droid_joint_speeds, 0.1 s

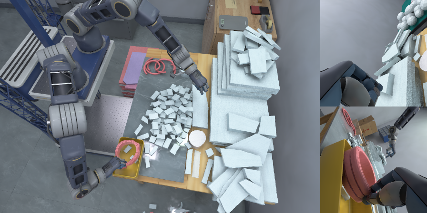R joints 52 74 -22 89 -102 -92 -5, 522 -463 88, 50 23 -84, 42 78 46, 0, tips 11 33 106, 15 45 106, 5 37 55, -9 35 48. L joints -20 55 -12 91 132 40 -155, 850 -84 215, 42 -17 -89, -58 70 -41, 0, tips 18 -37 68, 15 -40 104, 5 -37 62, -8 -34 55. Torso joints 627. Camera 742 -608 972, -10 48 -87, 99 16 -2

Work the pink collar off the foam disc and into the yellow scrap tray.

[0.03, 0.19, 0.04, -0.15, 0.04, 0.04, -0.02, 1.00, 0.000, 0.000, 0.000, 0.000, 0.000, 0.000, 0.000, 0.000, 0.000, 0.000, 0.000, 0.000, 0.00, 0.00, 0.00, 0.00, 0.00, 0.00, 0.00, 1.00, 0.000, 0.000, 0.000, 0.000, 0.000, 0.000, 0.000, 0.000, 0.000, 0.000, 0.000, 0.000, 0.000]
